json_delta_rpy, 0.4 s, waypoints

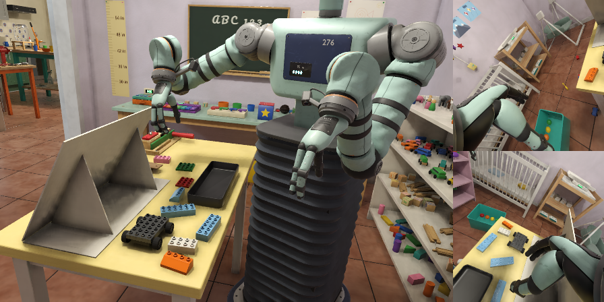R 396 -258 244, -30 17 -94, 94 21 -26, 50, tips 13 8 105, 18 70 105, 4 71 105. L 471 172 243, 0 0 -100, -100 0 0, 81, tips 13 10 103, 18 -89 104, 3 -90 105. Base. Camera 938 341 457, -75 -57 -33, -61 79 5

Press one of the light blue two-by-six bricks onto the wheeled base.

{"right": {"position": {"x": 17.8, "y": 39.4, "z": -89.0}, "rotation": {"roll": -5.7, "pitch": -10.8, "yaw": 27.4}, "thumb": {"thumb_x": -0.3, "thumb_y": 0.0, "thumb_z": -0.1}, "middle": {"middle_x": 0.0, "middle_y": -0.6, "middle_z": 0.5}}, "left": {"position": {"x": 0.1, "y": 0.0, "z": 0.2}, "rotation": {"roll": -0.1, "pitch": -0.1, "yaw": 0.0}}, "base": {"forward": 0.1, "left": 0.0, "turn_left": 0.0}}
